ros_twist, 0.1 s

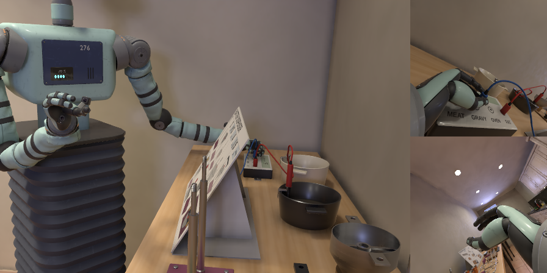R 492 -176 316, 97 21 14, 11 -85 52, 26, tips 13 20 104, 18 59 106, 4 59 105. L 328 579 65, 75 -65 -13, -66 -75 -6, 8, tips 12 -28 105, 17 -49 105, 0 -48 106. Base. Camera 1208 -490 438, -72 66 -23, 67 74 4

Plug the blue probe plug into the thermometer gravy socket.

right_twist: {linear: {x: 0.000, y: 0.000, z: 0.000}, angular: {x: 0.00, y: 0.00, z: 0.00}}
right_gripper: {position: 0.026}
right_thumb: {thumb_x: 0.000, thumb_y: 0.000, thumb_z: 0.000}
right_index: {index_x: 0.000, index_y: 0.000, index_z: 0.000}
right_middle: {middle_x: 0.000, middle_y: 0.000, middle_z: 0.000}
left_twist: {linear: {x: -0.003, y: -0.002, z: -0.013}, angular: {x: 0.00, y: 0.00, z: 0.00}}
left_gripper: {position: 0.000}
left_thumb: {thumb_x: 0.000, thumb_y: 0.000, thumb_z: 0.000}
left_index: {index_x: 0.000, index_y: 0.000, index_z: 0.000}
left_middle: {middle_x: -0.008, middle_y: 0.015, middle_z: -0.013}
cmd_vel: {linear: {x: 0.000, y: 0.000}, angular: {z: 0.00}}
